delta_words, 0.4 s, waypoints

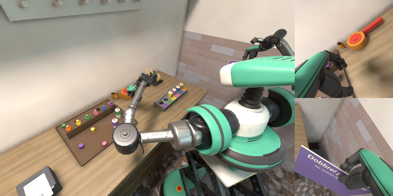R 681 375 856, 0 100 0, -1 0 100, 0, tips 15 39 124, 23 52 125, 6 52 125, -10 43 56, -22 42 51. L -66 559 692, 2 100 4, 72 1 -69, 50, tips 15 -14 125, 24 -79 126, 6 -79 125, -10 -40 66, -21 -39 60. Base. Camera 717, 1 63 77, 100 -2 0

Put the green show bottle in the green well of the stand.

R right 0t503519492i498490496m499491496r500499500l500500500 L left 127 down 33 near 37 ccw 6 tipleft 1t500499500i500500500m500500500r500500499l500500500 B500500500
